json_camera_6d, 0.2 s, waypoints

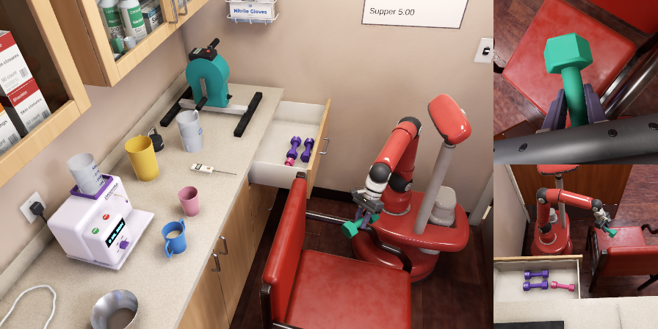R 454 235 1502, -24 91 35, -50 -42 76, 26. Camera 1969, -7 -75 -66
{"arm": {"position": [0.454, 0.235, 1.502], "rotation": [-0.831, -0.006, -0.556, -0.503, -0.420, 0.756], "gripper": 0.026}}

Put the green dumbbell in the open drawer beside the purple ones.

{"arm": {"position": [0.440, 0.174, 1.512], "rotation": [-0.893, -0.096, -0.439, -0.353, -0.455, 0.818], "gripper": 0.000}}
